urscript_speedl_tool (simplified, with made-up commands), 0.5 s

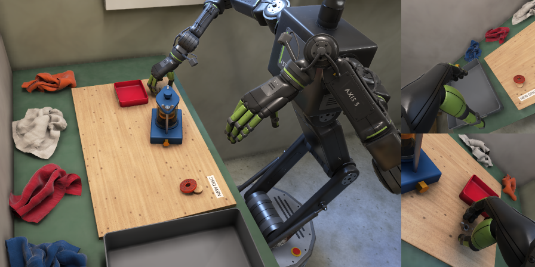R -75 894 1225, -1 100 -2, -92 -2 -39, 33, tips 15 23 125, 24 70 125, 6 71 125, -10 40 63, -22 40 58. L 169 554 643, 0 100 0, 94 0 34, 96, tips 15 12 123, 21 -106 124, 4 -106 125, -13 -107 122, -28 -104 102. Base. Camera 926, 6 67 74, 100 -9 0

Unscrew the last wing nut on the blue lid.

right: speedl(in_tool([0.000, 0.001, -0.029, 0.00, 0.00, 0.00]), a=5)
right: rq_move(158)
right: set_thumb([0.000, -0.003, 0.001])
right: set_index([0.000, 0.002, -0.001])
right: set_middle([0.000, 0.003, 0.000])
right: set_ring([0.000, -0.001, 0.005])
right: set_little([0.001, -0.002, 0.003])
left: speedl(in_tool([0.000, 0.000, 0.000, 0.00, 0.00, 0.00]), a=5)
left: rq_move(0)
left: set_thumb([0.000, 0.000, 0.000])
left: set_index([0.000, 0.000, 0.000])
left: set_middle([0.000, 0.000, 0.000])
left: set_ring([0.000, 0.000, 0.000])
left: set_little([0.000, 0.000, 0.000])
set_base([0.000, 0.000, 0.000])
